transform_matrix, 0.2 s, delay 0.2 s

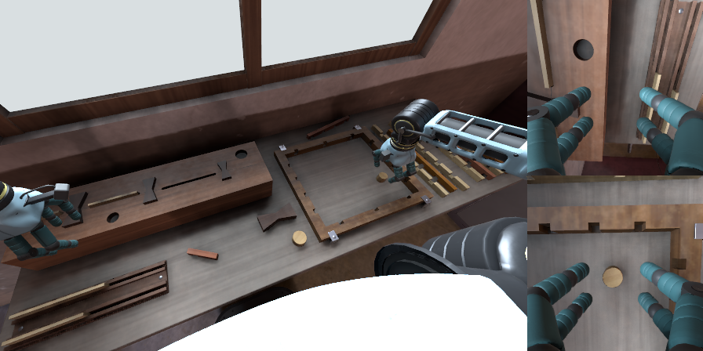R 344 -536 65, -1 -29 -96, -100 1 1, 51, tips 19 -34 131, 19 33 131, -19 34 131, -19 -34 131. L 402 320 161, 0 0 -100, -100 -6 0, 49, tips 19 33 131, 19 -32 131, -19 -32 131, -19 32 131. Base. Head -20 54. Camera 120 -25 570, 55 -20 -81, -34 -94 0
right matrix: -0.011 -1.000 -0.015 0.344 -0.958 0.015 -0.286 -0.536 0.286 0.011 -0.958 0.065; gripper: 0.051; thumb: 0.019 -0.034 0.131; index: 0.019 0.033 0.131; middle: -0.019 0.034 0.131; ring: -0.019 -0.034 0.131
left matrix: 0.060 -0.998 -0.001 0.402 -0.998 -0.060 0.003 0.320 -0.003 0.001 -1.000 0.161; gripper: 0.049; thumb: 0.019 0.033 0.131; index: 0.019 -0.032 0.131; middle: -0.019 -0.032 0.131; ring: -0.019 0.032 0.131
base: 0.000 0.000 0.000
head: -0.351 0.950

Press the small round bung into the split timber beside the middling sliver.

right matrix: 0.003 -1.000 -0.003 0.344 -1.000 -0.003 -0.014 -0.525 0.014 0.003 -1.000 0.067; thumb: 0.019 -0.034 0.130; ring: -0.019 -0.035 0.131
left matrix: 0.060 -0.998 -0.001 0.402 -0.998 -0.060 0.002 0.320 -0.002 0.001 -1.000 0.161; index: 0.019 -0.033 0.131; middle: -0.019 -0.033 0.131; ring: -0.019 0.033 0.131
head: -0.350 0.949
